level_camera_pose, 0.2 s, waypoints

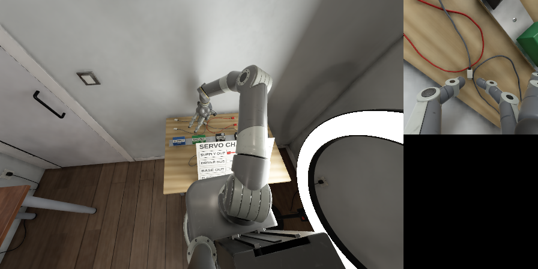R 20 896 692, 0 100 0, -69 0 -72, 23, tips 0 -24 176, 30 125 157, 0 22 178, -30 125 157. Base. Camera 940, 0 85 53, 100 0 0
R505724423500600500431500428023t500500500i500500500m500500500r500500500 B500500500

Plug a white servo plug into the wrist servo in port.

R505727423500600500432500426022t500501500r500500499
